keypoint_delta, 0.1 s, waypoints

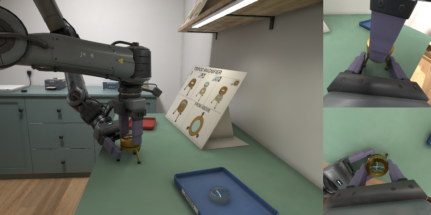R -88 244 635, 0 100 -1, 64 0 -77, 59. L -98 289 643, 69 37 -63, -68 0 -74, 65. Base. Camera 317, 1 23 97, 100 -2 0

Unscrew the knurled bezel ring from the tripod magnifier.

R500500499488500469510501535 L499502500508501509492502493 B500501500
